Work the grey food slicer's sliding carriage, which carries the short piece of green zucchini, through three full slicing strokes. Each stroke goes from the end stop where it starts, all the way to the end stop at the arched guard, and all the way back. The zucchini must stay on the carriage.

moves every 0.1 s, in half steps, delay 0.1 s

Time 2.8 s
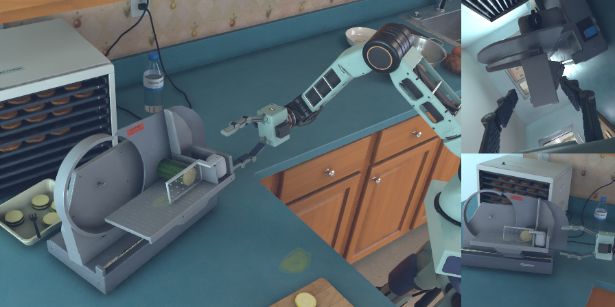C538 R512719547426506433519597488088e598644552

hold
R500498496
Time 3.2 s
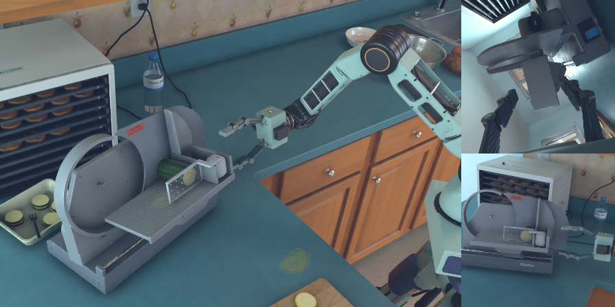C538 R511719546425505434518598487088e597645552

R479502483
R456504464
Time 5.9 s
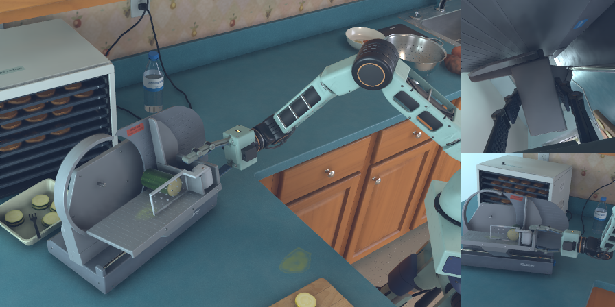C538 R488721522425505434518597487065e589650540

R441502420e478518459
R451502434
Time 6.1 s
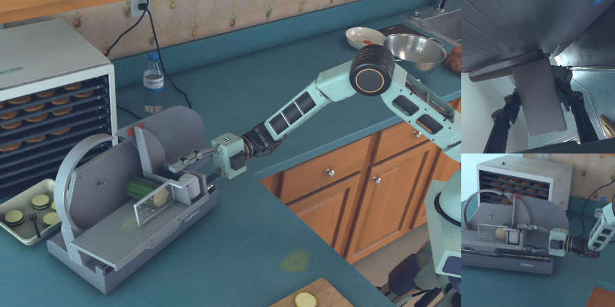C538 R481720512425505434518597487065e587651536

R462502446
R474502465
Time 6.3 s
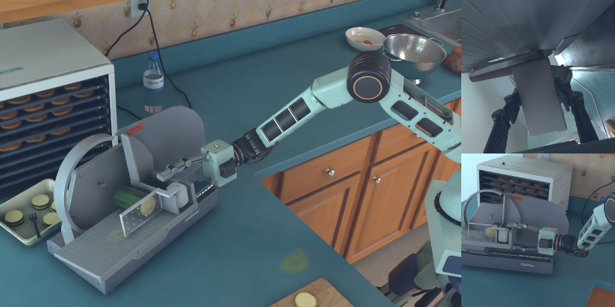C538 R475720505425505434518597487065e584653532

R483502475
R489502482
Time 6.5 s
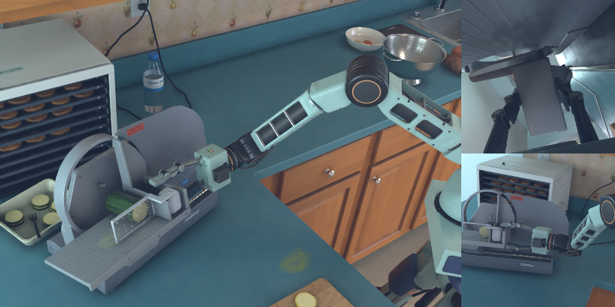C538 R472720501425505434518597486065e583655530

R491502486
R494502490
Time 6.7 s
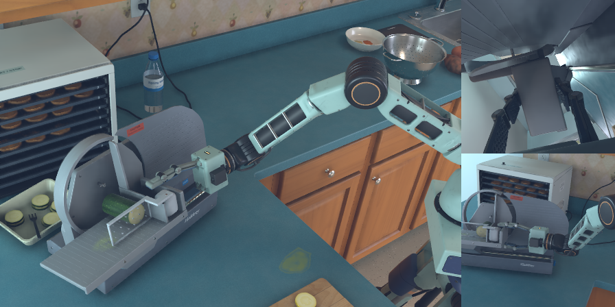C538 R471720499425504434518597486065e583655530

R498502494
R506502506
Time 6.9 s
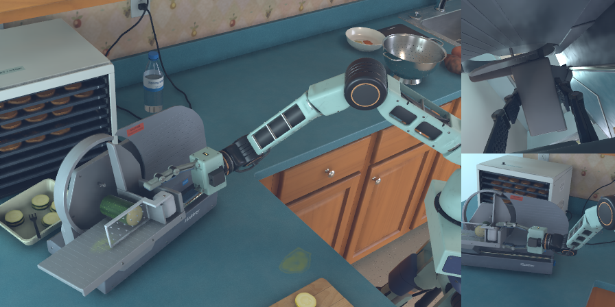C538 R470720498425504434518597486065e583656529

R517502517
R536502543
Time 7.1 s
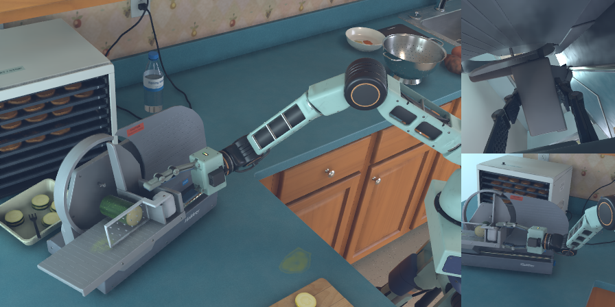C538 R470720498425504434518597486065e583655529

R551500564
R563500579
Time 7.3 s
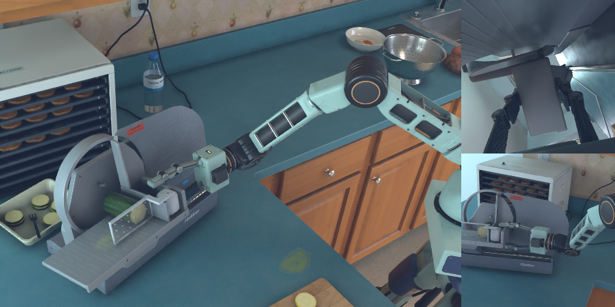C538 R473720502425504434518597486065e584654531

R568500585e520482535
R566500585e519484533
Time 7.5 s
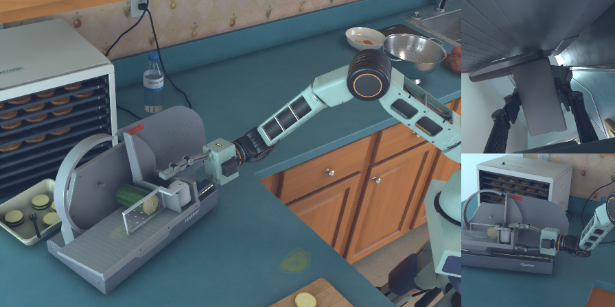C538 R480720510425504434518597486065e586652536

R564500581e520486535
R553500568
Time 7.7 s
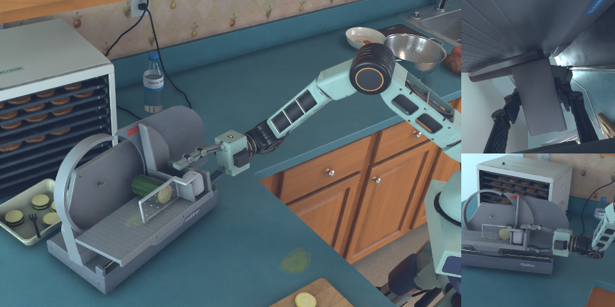C538 R487721520425504434518597487065e588650539

R540500552
R528500535
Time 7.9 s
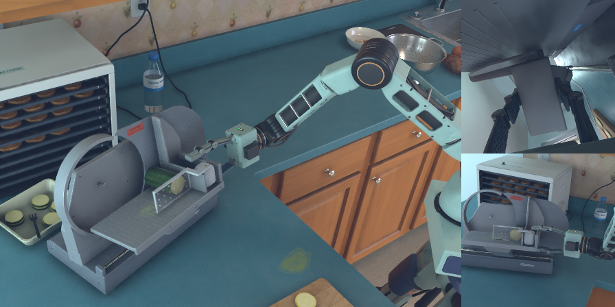C538 R493721528425504434518598487065e590649543

R519500525
R513500517
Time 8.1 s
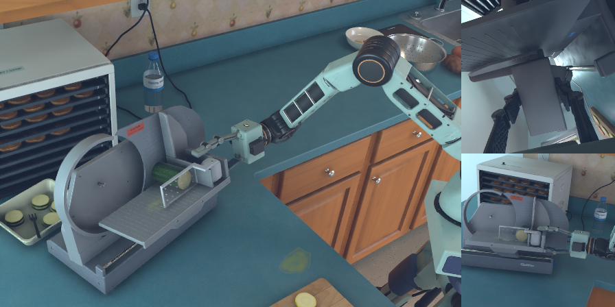C538 R496721532425504434518598487065e591649545

R509500514
R506500510
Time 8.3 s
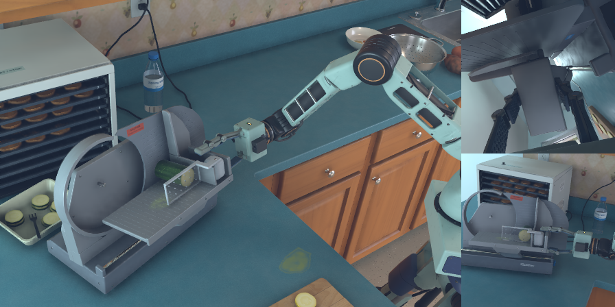C538 R497721533425504434518598487065e591648546

R504500508
R496500496
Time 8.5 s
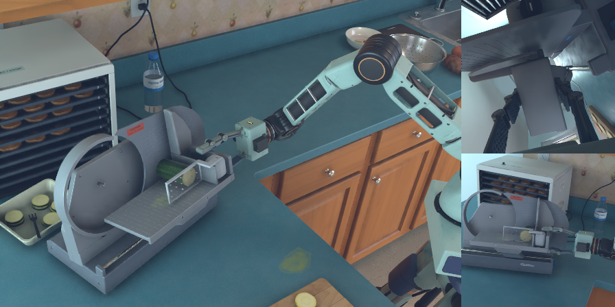C538 R498721534425505434518598487065e592648547

R485500481
R466500455
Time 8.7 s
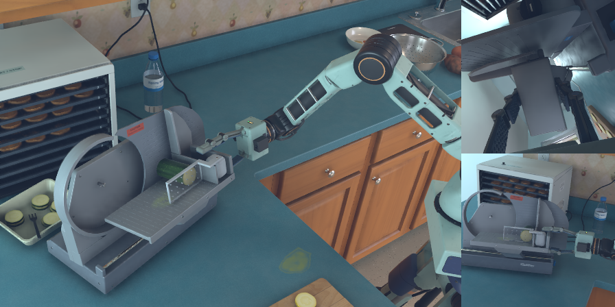C538 R498721534425505434518598487065e592648546

R449500436
R439500423
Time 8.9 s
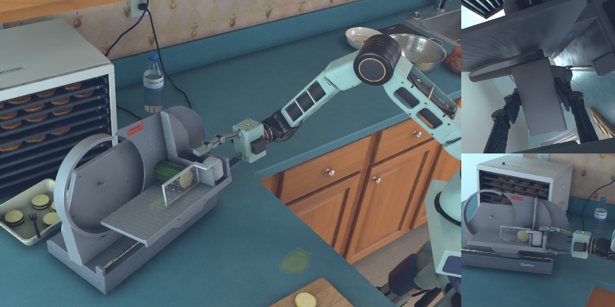C538 R495721530425505434518598487065e591649545

R434500417e478514455
R434500415
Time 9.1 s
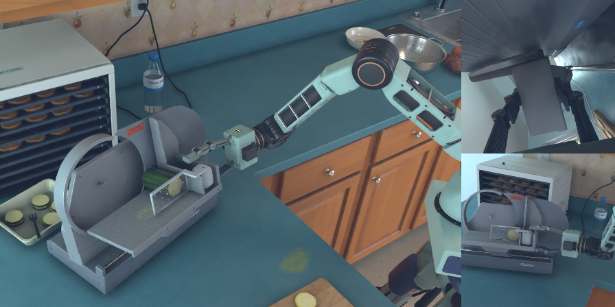C538 R489721522425505434518597487065e589650541

R436502417
R449502432
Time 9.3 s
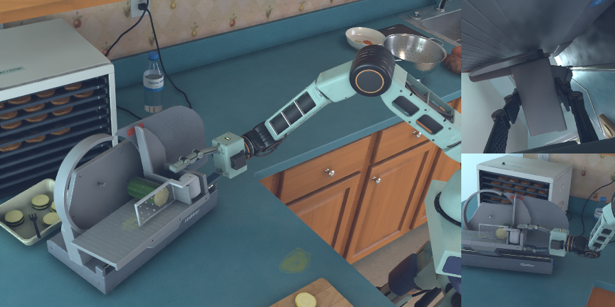C538 R481720513425505434518597487065e586651536

R462502450
R474502465
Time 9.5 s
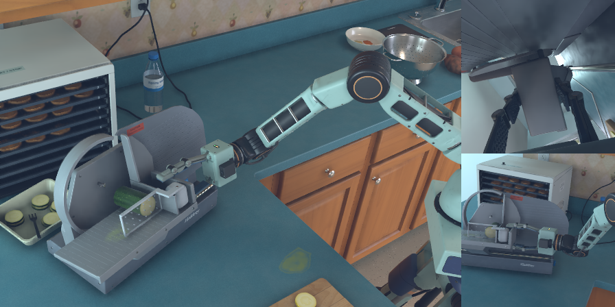C538 R475720505425505434518597487065e585653532

R483502475
R489502482
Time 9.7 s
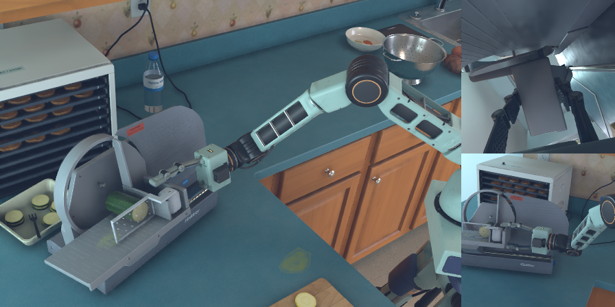C538 R472720501425505434518597487065e584655531

R491502484
R493502488
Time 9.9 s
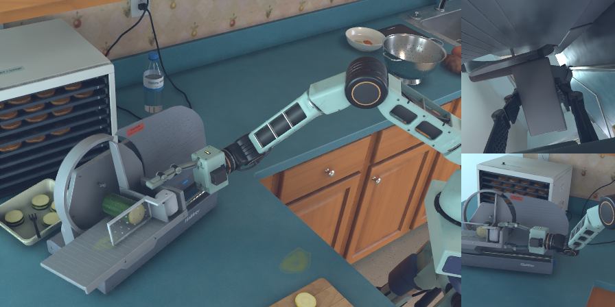C538 R471720499425505434518597486065e583655530

R496502492
hold
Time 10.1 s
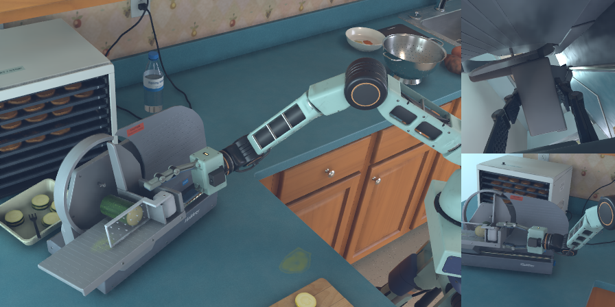C538 R470720498425504434518597486065e583656529

hold
R506502506
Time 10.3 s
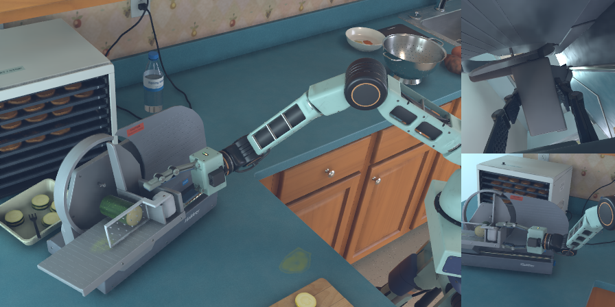C538 R470720498425504434518597486065e583656529

R517502519
R534502543
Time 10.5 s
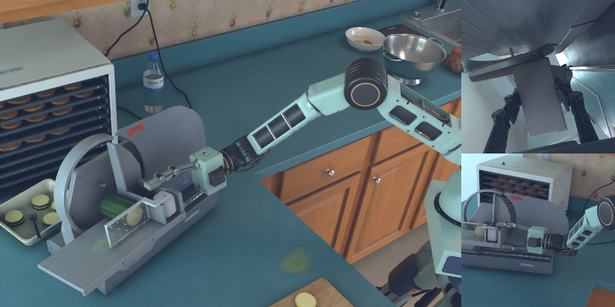C538 R471720498425504434518597486065e583655530

R551502564
R561500579e519478531
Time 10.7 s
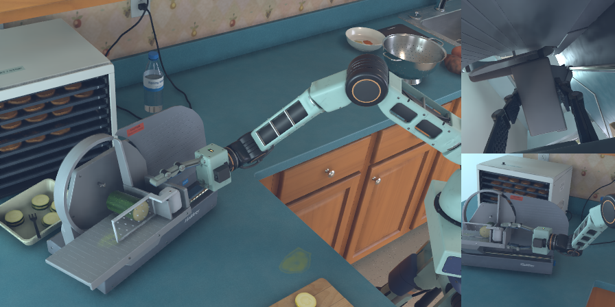C538 R475720504425504434518597486065e584654532

R568500587e519480533
R568500589e520482537
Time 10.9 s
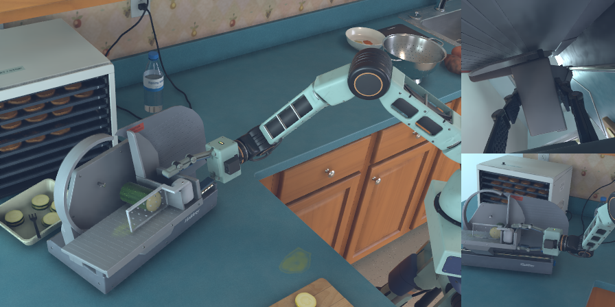C538 R481720512425504434518597487065e586652535

R564500583
R551500568
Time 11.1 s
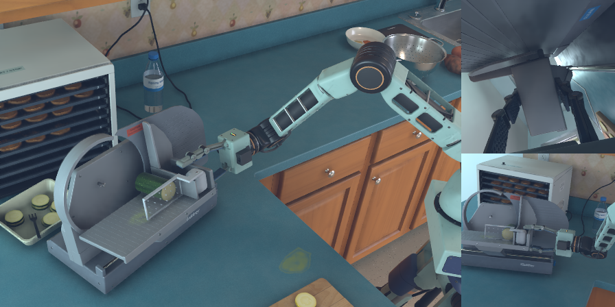C538 R489721522425504434518598487065e588650539

R540500552
R528500537
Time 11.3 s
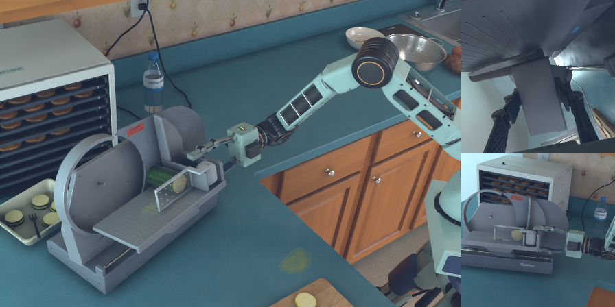C538 R494721529425504434518598487065e590649543

R519500527
R513500517
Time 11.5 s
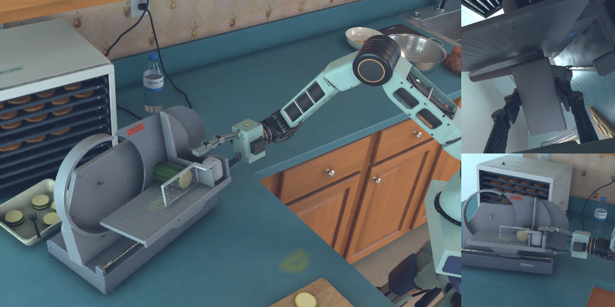C538 R496721532425504434518598487065e591649545

R511500514
R506500510
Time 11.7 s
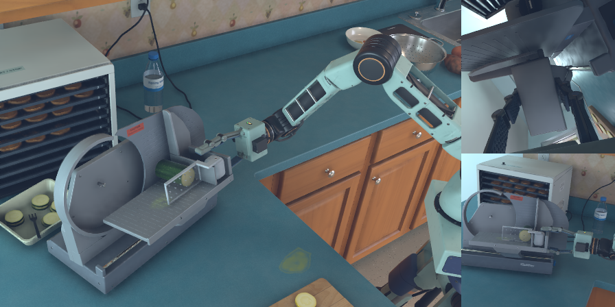C538 R498721534425504434518598487065e591648546

R502500506
R494500494
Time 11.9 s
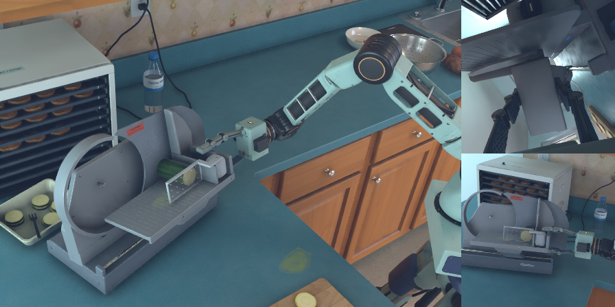C538 R498721535425504434518598487065e592648547

R485500483
R466500457
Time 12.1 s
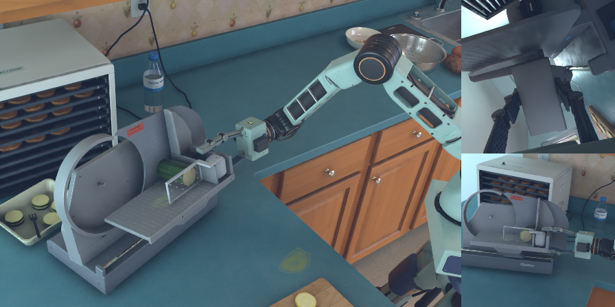C538 R498721534425505434518598487065e592648546

R449500436
R436500419
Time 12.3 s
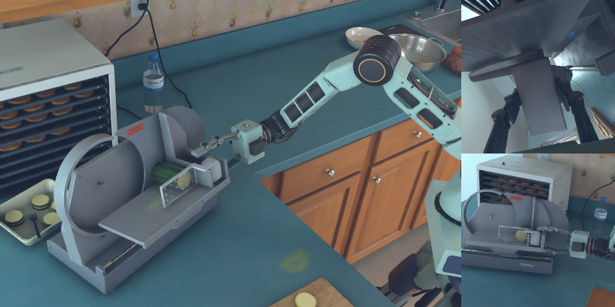C538 R494721529425505434518598487065e591649545

R434500415e478514455
R434502415e478518453
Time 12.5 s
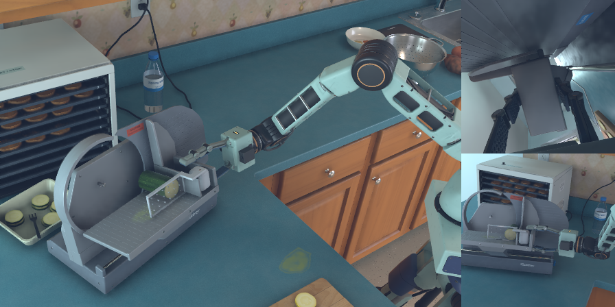C538 R487720520425505434518597487065e589650541

R436502417
R447502432
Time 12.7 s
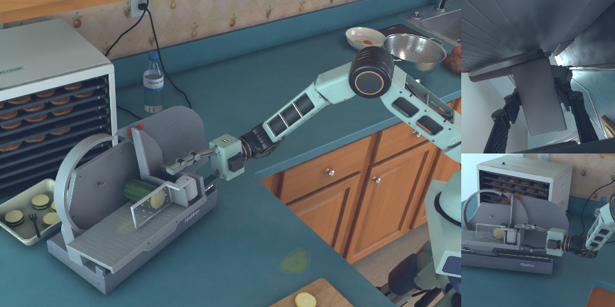C538 R480720510425505434518597487065e586651536

R460502448
R472502463
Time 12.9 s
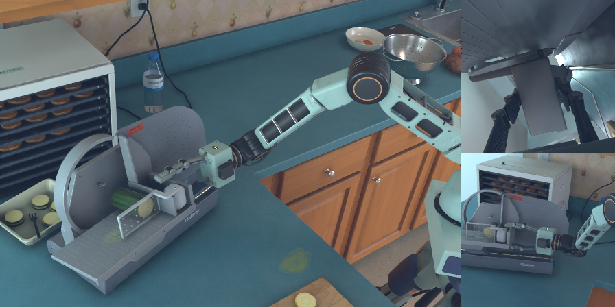C538 R474720503425505434518597487065e585653532

R483502475
R487502483
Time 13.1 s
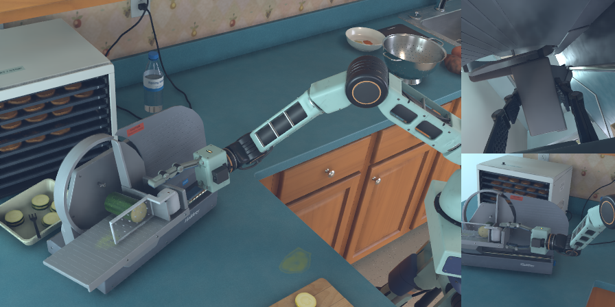C538 R472720500425505434518597486065e584655530

R491502486
R494502490
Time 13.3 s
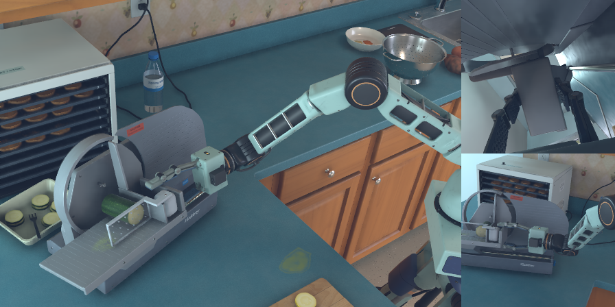C538 R471720498425504434518597486065e583655530

hold
R506502506
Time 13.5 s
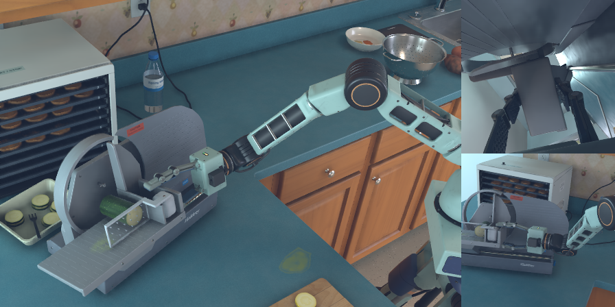C538 R470720498425504434518597486065e583656529

R515502519
R534502543
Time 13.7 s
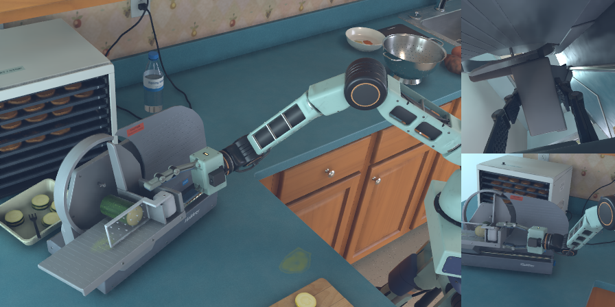C538 R471720498425504434518597486065e583656529

R551502564
R562500581e519478531
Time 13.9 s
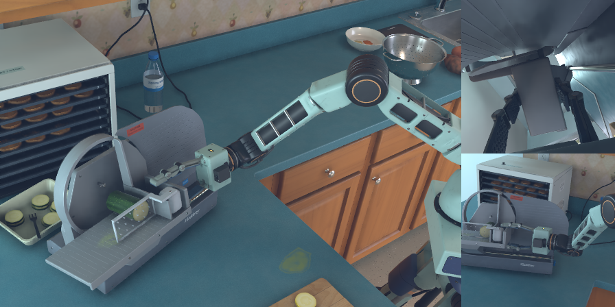C538 R475720504425504434518597486065e584654531

R568500587
R568500589
